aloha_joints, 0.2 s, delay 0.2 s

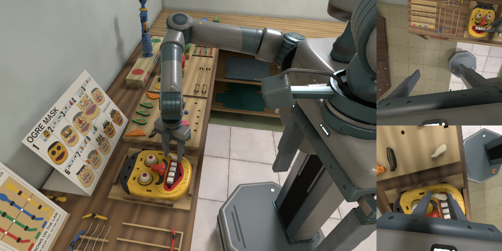R joints 98 19 -111 107 -88 70 33, 539 -37 34, 0 0 -100, -80 59 0, 51. L joints 6 130 20 107 137 -99 27, 376 436 468, 0 0 -100, 0 -100 0, 128. Torso joints 671. Base. Camera 564 604 795, -9 -73 -68, -99 11 2
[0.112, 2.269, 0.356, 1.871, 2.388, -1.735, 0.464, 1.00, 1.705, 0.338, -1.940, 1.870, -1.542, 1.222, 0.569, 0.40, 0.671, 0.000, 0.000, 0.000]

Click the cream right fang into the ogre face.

[0.112, 2.269, 0.356, 1.871, 2.388, -1.735, 0.464, 1.00, 1.702, 0.333, -1.945, 1.872, -1.551, 1.223, 0.573, 0.52, 0.671, 0.000, 0.000, 0.000]
